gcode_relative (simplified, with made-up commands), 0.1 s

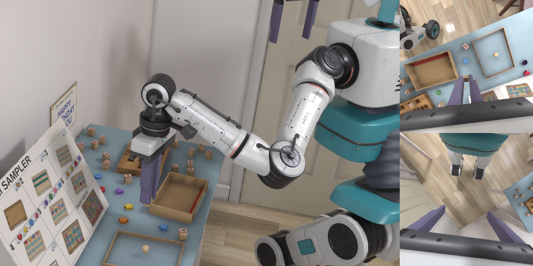R 372 20 295, 0 0 -100, 0 100 0, 128. L 92 678 72, 0 1 -100, -52 86 1, 16. Base. Camera -838 1317 817, 69 -57 -45, -58 -80 12

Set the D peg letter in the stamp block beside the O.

T2 G91 G1 X20.6 Y-11.8 Z0.3 A-0.2 B-0.2 C10.2 S0.0
